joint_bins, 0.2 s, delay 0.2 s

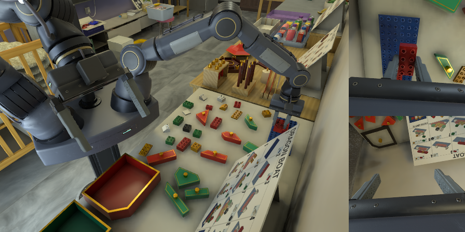R joints -13 13 27 100 -48 51 45, 494 -51 437, 63 12 -77, -19 98 0, 110. L joints 32 52 -25 60 7 56 67, 458 599 80, 0 0 -100, -90 -44 1, 30. Torso joints 543. Base. Camera 797 -127 692, -65 42 -63, 57 82 -3

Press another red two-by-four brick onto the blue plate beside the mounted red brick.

128 128 128 128 128 128 128 255 129 132 128 125 129 128 128 1 128 128 128 128
